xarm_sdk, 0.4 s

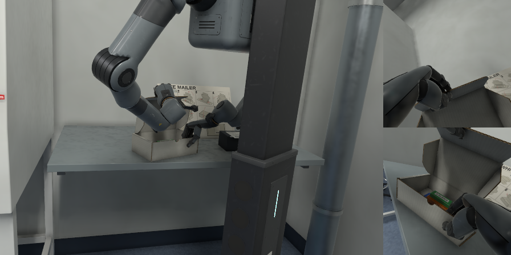R 320 -133 852, 13 25 -96, 99 3 14, 0, tips 17 43 121, 24 58 124, 6 55 123, -13 54 121. L 405 -62 1041, 72 -54 -44, -48 7 -87, 0, tips 19 -46 120, 25 -61 124, 6 -62 125, -14 -63 123. Base. Camera -540 841 1224, 64 -74 -22, -74 -67 8
right.set_servo_cartesian([320.0, -133.2, 852.4, 171.5, -14.4, 93.6])
right.set_gripper_position(0)
right.move_thumb(17.2, 43.1, 120.9)
right.move_index(24.5, 57.8, 124.1)
right.move_middle(5.6, 55.1, 122.7)
right.move_ring(-13.1, 53.6, 121.4)
left.set_servo_cartesian([404.9, -62.0, 1040.9, -116.5, -12.2, -121.1])
left.set_gripper_position(0)
left.move_thumb(18.6, -45.9, 119.9)
left.move_index(24.7, -60.6, 124.4)
left.move_middle(5.6, -62.3, 125.2)
left.move_ring(-14.0, -63.0, 122.9)
base.move(0.0, 0.0, 0.0)

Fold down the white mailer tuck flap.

right.set_servo_cartesian([320.2, -133.3, 847.4, 172.0, -14.3, 93.7])
right.move_thumb(19.4, 63.2, 111.0)
right.move_index(22.5, 39.1, 116.1)
right.move_middle(5.6, 49.7, 120.6)
right.move_ring(-13.3, 53.5, 121.4)
left.set_servo_cartesian([406.4, -62.0, 1021.1, -117.2, -12.4, -120.8])
left.move_thumb(20.2, -49.2, 117.4)
left.move_index(24.7, -65.0, 125.3)
left.move_middle(5.6, -61.5, 124.2)
left.move_ring(-14.0, -59.0, 120.9)
base.move(0.1, 0.0, 0.0)
